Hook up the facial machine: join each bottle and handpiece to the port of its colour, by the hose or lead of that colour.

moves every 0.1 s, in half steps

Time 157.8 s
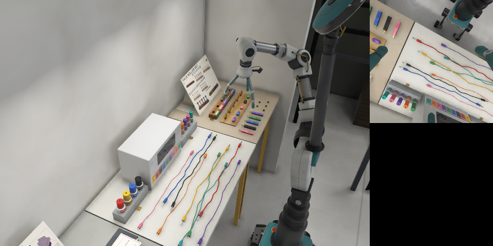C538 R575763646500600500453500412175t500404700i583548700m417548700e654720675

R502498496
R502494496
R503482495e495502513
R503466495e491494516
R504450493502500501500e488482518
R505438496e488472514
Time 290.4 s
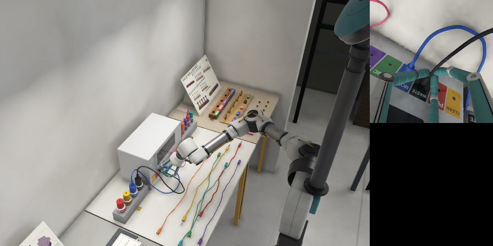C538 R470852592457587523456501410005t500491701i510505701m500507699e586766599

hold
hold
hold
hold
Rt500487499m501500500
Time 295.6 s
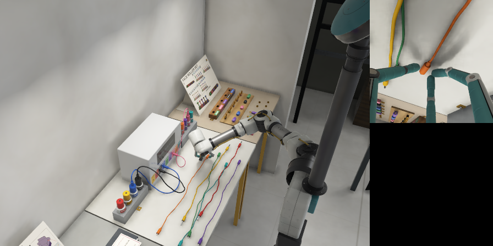C538 R528863639520586547415492551017t500469700i506504700m494502699e602772605

R508530507
R504518502
hold
R501506498m500501500
hold
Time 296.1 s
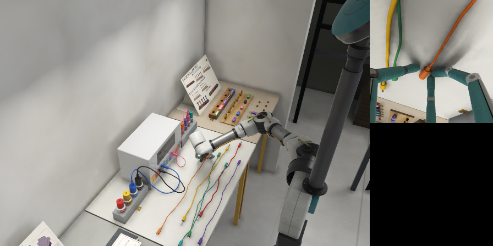C538 R529866640520586547415492552017t500469700i506504700m494502699e601774604

hold
Rt500505500i496498500m504498500
R501506498501500503500
hold
Rt500505500
hold
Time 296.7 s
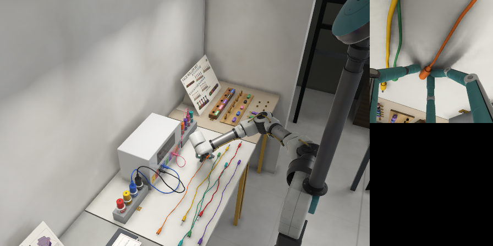C538 R529866640520586547415492552013t500472699i505502700m495502700e602774604

Rt500505500
Rt500505500
Rt500505500
Rt500505500
Rt500501500
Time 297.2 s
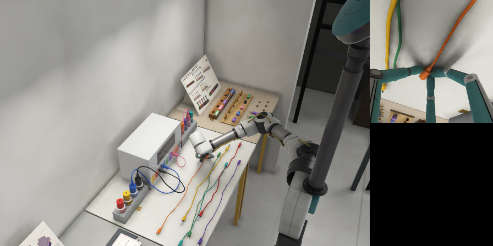C538 R529866640520586547415492552010t500476700i505502700m495502700e602774604

R501504498t500510497i485492493m516492493
R501498498t500522493i472484485m529485485
R501490498t500530488i462479476m538480476
R501472498498506508500
R503454499496512516500t500524492i467481480m534482480
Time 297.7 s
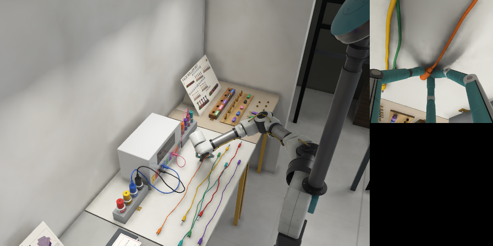C538 R529865640519587546416490553005t500480697i503502699m496501700e602773605

R505436498493518526500t500517495i473484485m528485485e550468520
R507424499490522531500e563462523
R506412501487524536500
R506406501485526540500
R506402501486528543500
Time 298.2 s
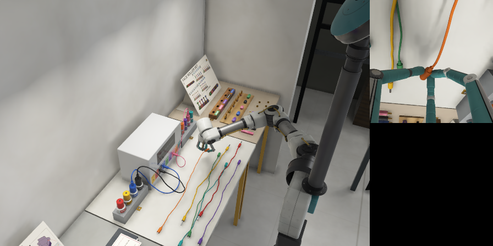C538 R529850640505593537428477566006t500480698i503501700m496501700e614767609

R507402499486530543500
R505404503486530543500
R503408506486528543500
R499414515486528543500i473485485
R495422522486528543500
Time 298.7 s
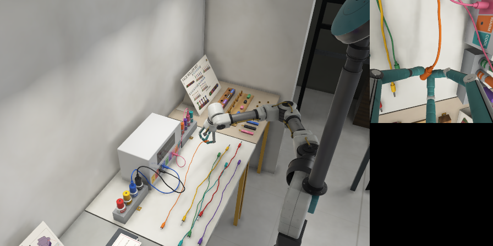C538 R528833641484594530452466581006t500480698i503502700m496501700e630761611

R488430530486530543500
R484438539485530544500e551484498
R476446548485528544500e539484499
R473452558485528544500e530490498
R469460563486528543500
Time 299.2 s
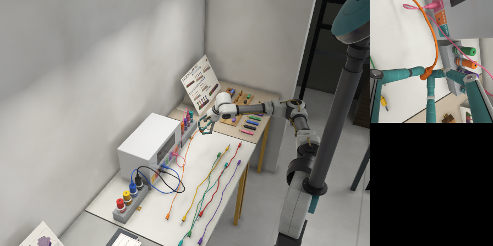C538 R522821650462589525479465591006t500480698i503502700m496501700e639758611

R466464568486528543500
R463468569486528543500
R463470573486530543500
R460470574488530543500
R457472575488530543500
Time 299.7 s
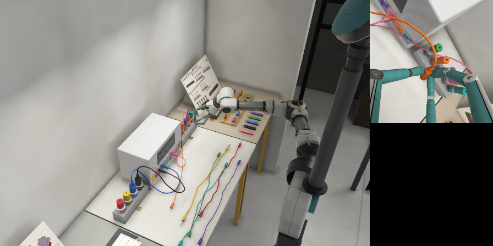C538 R513815665443578527507472596006t500480698i503502700m496501700e640759611

R453476570487528545500
R451484566487528545500
R451494558486528543500
R450504550486528543500
R452512538488528539500
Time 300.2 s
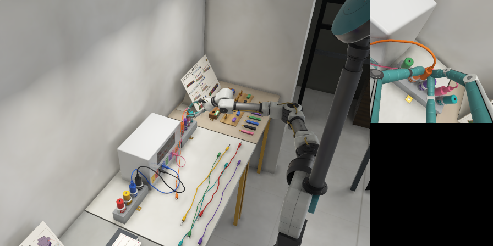C538 R502813678428562532532488594006t500480698i503502700m496501700e636764610

R455518528490524535500
R460518519493520530500e473536495
R468518512494516524500e475530496
R478510506
hold
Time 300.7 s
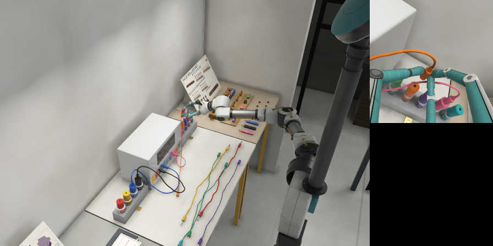C538 R495816683423551538544499590006t500480698i503502700m496501700e632770610

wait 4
R501498494
hold
hold
R501496494
hold
hold
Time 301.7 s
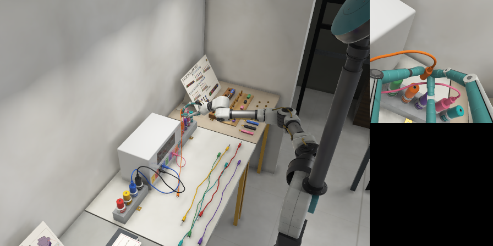C538 R495816683423550539544500590006t500480698i503502700m496501700e631771610

R501516494504500497500
R500536491507500492500
R500550491
R499546493t500518494
R501536494
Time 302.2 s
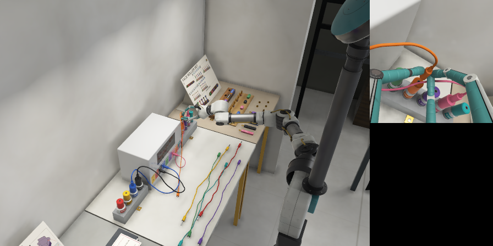C538 R495823682424552540544496590006t500480698i503502700m496501700e630773609

R503524495
R502516496
R500514496500502500500
R499514490501516498500
R499512488500528500500
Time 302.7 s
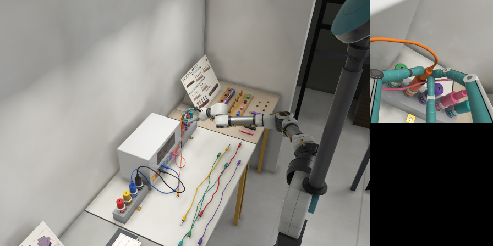C538 R495827682426552543547495588006t500480698i504502700m497501700e629776608

R499516488500528500500t500520494i471484484m529484484
R502520496500516500500t500523493i467482481m532482481
R502522501501494498500t500525491i464480478m535480478
R503522506499474497500t500527491i462479477m537479477
R504522509499464497500t500527490m536479477e491446516
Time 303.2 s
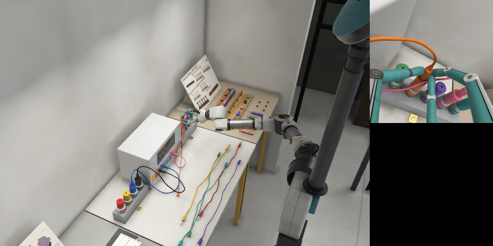C538 R494828682426552544549495587005t500480697i505501700m499501699e628780607

R507522513499464497500
R509520514499468497500
R508520511501476498500
Ri459480476m533479479
R507522504500500496500e494504499
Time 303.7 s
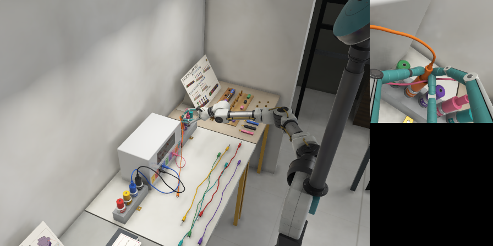C538 R494828683419550530532496595006t500480697i507500700m501501698e626769610

R505520498500514496500
R505522491498522495500
R505516491500524496500
R504508493499518497500m532480479
R503500495501512498500
